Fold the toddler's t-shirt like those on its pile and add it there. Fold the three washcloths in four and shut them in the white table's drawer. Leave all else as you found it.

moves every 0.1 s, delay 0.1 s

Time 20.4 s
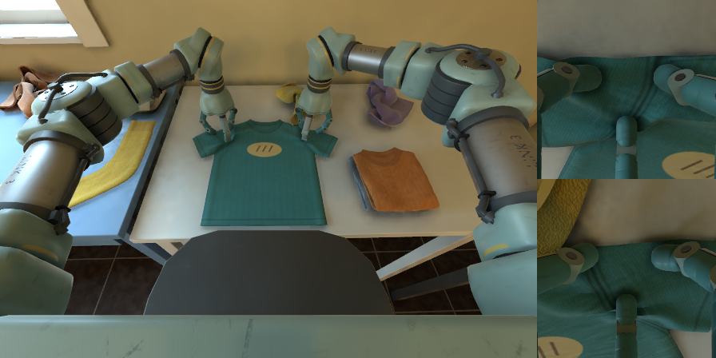C556 R528619377500600500559500419048t500466646i527515646m473516646e572548322 L460619375500600500556500583048t500533646i527485646m472484646e418560319 E500554

Rt500505499i495497499m505497499 Lt500496499i495503499m505503499
Rt500519494i477486491m523487491 Lt500482494i479512491m522512491
Rt500530487i463479479m537479479 Lt500470487i465520479m535520480
Rt500530485i464479476m536479476 Lt500470486i466520477m535520477
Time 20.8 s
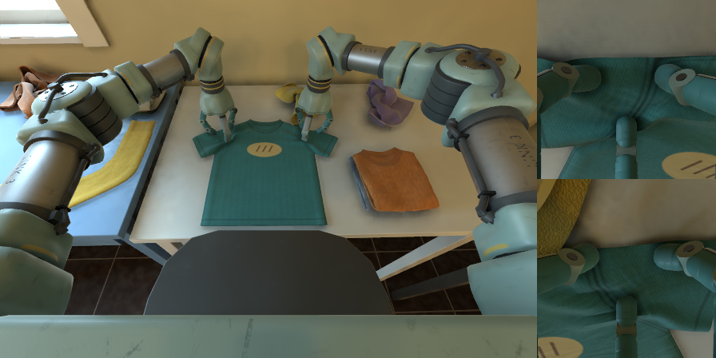C556 R528619377500600500559500419040t500472645i523514644m476514644e571548322 L460619375500600500556500583039t500529645i523487645m476486645e418560319 E500554

Rt500516493i481489489m519489489 Lt500484493i483510490m518510490
Rt500509497i488494494m512494494 Lt500494499i489504496m511504496
Rt500500502i499500502m501500502 Lt500503503i500497503m500498502
Rt500489504i512509507m488508507 Lt500514505i513490508m487491507
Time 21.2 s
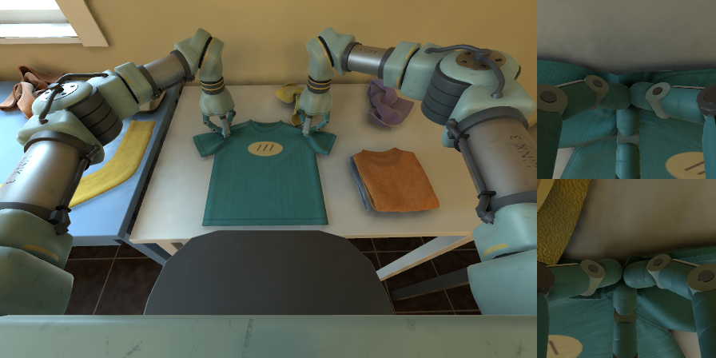C556 R528619377500600500559500419003t500487641i507503638m493503638e572548322 L460619375500600500556500583000t500511640i506499637m493498638e418560318 E500554

Rt500485504i517512508m483512508 Lt500517506i519486509m483488508
Rt500486504i518512507m482511507 Lm484490507
Rt500462504i491495497m509495497 Lt500537504i491505497m509505497
Rt500494500i462478482m538478482 Lt500521503i471517483m529516483
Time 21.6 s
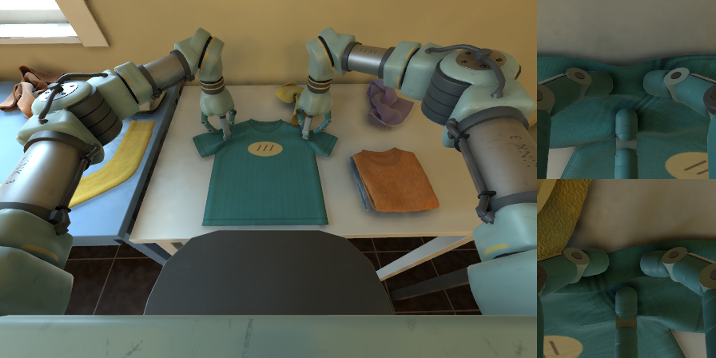C556 R528619377500600500559500419033t500474645i520512645m480512645e572548322 L460619375500600500556500583032t500525645i520488645m479488645e418560318 E500554

Rt500510494i453472476m548473476 Lt500499498i459523468m540523468
Rt500522492i465480481m535480481 Lt500479493i468518473m532518474
R500500499t500512495i469489482m531490482 Lt500472489i466515476m534515477
Rt500500501i477498488m522498488 Lt500486494i468509484m532509485
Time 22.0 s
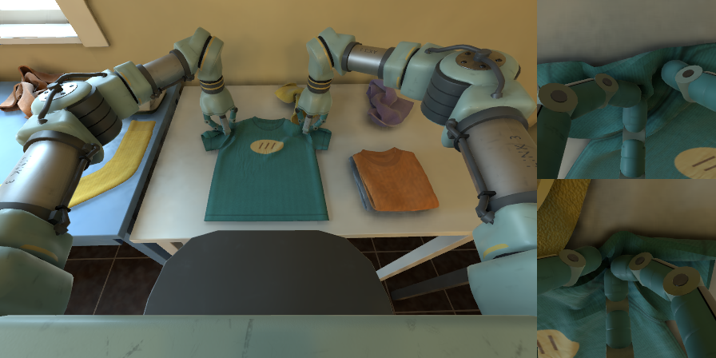C556 R528619377500600500559500419015t500474643i505491644m496491644e572548322 L460619375500600500556500583018t500533645i505508636m494506636e418560319 E500554

Rt500494503i481501492m518502492 Lt500500499i471504489m529505489
Rt500495503i486499493m514499493 Lt500499500i477505488m523506488
Rt500498502i498505497m502506497 Lt500499501i491497495m508498495
Rt500502502i514514500m487514500 Lt500498503i511486501m488487501
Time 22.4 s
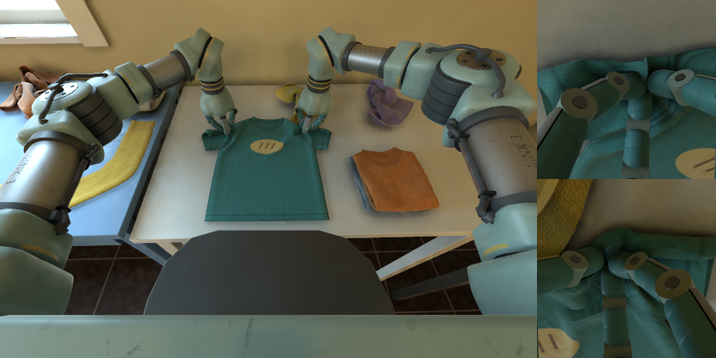C556 R528619377500600500559500419018t500471644i505491646m495490646e572548322 L460619375500600500556500583017t500527643i505511644m495510645e418560319 E500554

Rt500503502i520517501m481517501 Li520481502m480482502
Rt500503501i521517501m482514502 Lt500499503i519483503m481484503
Rt500502501i510514501m491512501 Lt500501502i512485502m488485502
R501501498t500502501i505511501m496509501 Lt500502502i506488501m493488501
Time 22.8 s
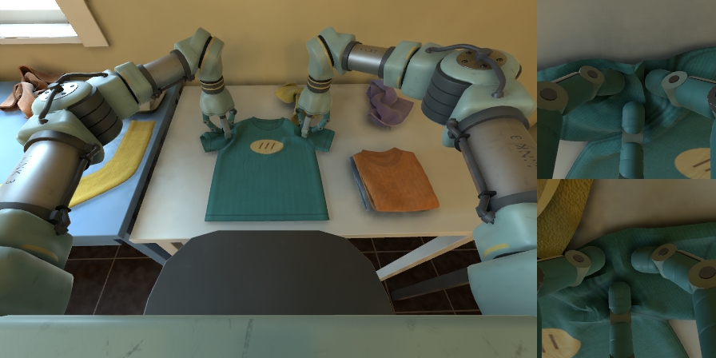C556 R528619377500600500559500419030t500473646i520505646m480505646e572548322 L460619375500600500556500583026t500525646i519496645m482496645e418560319 E500554

Ri501508501m498508501 Li504490501m496490501
Rt500505499i496499499m505499499 Lt500497499i496500499m504500499
Rt500515493i482488491m519489491 Lt500489496i486509495m515509495
Rt500524487i470481482m530482481 Lt500481491i475516487m525516487
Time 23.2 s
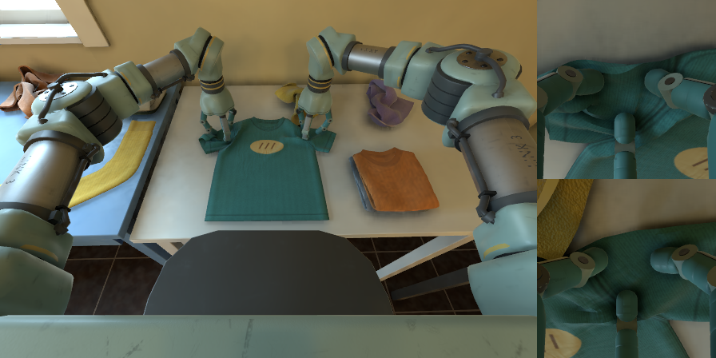C556 R528619377500600500559500419036t500476647i523516646m478513646e572548322 L460619375500600500556500583036t500524647i522485646m477485646e418560319 E500554

Rt500521489i474483484m526484483 Lt500479489i473517483m527517483
Rt500508497i489493495m511493494 Lt500488495i485509492m515509492
Rt500507498i491495497m510495496 Lt500495499i493504498m507503498
Rt500506498i493496497m509496496 Lt500498500i496502500m503501500
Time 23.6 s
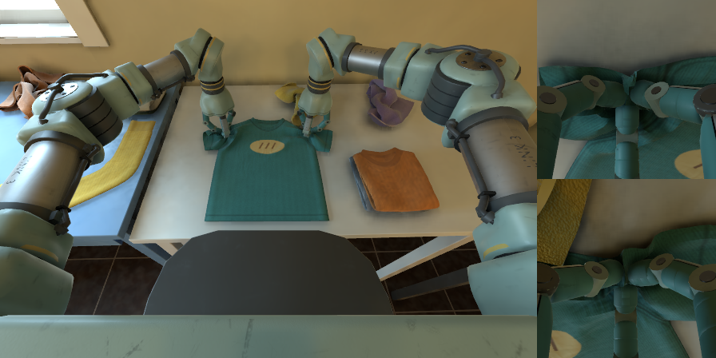C556 R529619377500600500559500419004t500489641i509505640m492503640e572548322 L460619375500600500556500583003t500511641i508496640m493496640e418560318 E500554

Rt500513494i486492492m516492491 Lt500492497i490505495m510505495
Rt500511496i488494494m513493493 Lt500494498i492504497m508504497
Rt500518490i480489486m521489485 Lt500488494i485508491m515508491
Lt500486493i484509489m517509489
Rt500524484i473485477m528484476 Lt500478486i474514478m526514478
Rt500525483i472484475m530483474 Lt500477485i473515477m527514477
Rt500525482i471483474m530483473 Lt500475482i471516473m529516473
